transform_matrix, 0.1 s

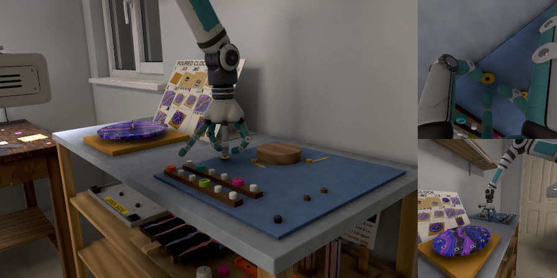R 605 -10 26, 0 0 -100, -5 -100 0, 35, tips 0 -25 133, 112 -36 130, 15 21 132, -15 21 133, -113 -37 129. Base. Camera 19 -708 295, 59 77 -24, 79 -61 -4
matrix: 0.999 -0.052 -0.005 0.605 -0.052 -0.999 0.000 -0.010 -0.005 0.000 -1.000 0.026; gripper: 0.035; thumb: 0.000 -0.025 0.133; index: 0.112 -0.036 0.130; middle: 0.015 0.021 0.132; ring: -0.015 0.021 0.133; little: -0.113 -0.037 0.129
base: 0.000 0.000 0.000

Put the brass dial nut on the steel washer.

matrix: 0.999 -0.052 -0.002 0.605 -0.052 -0.999 0.001 -0.010 -0.002 -0.001 -1.000 0.014; index: 0.113 -0.037 0.129
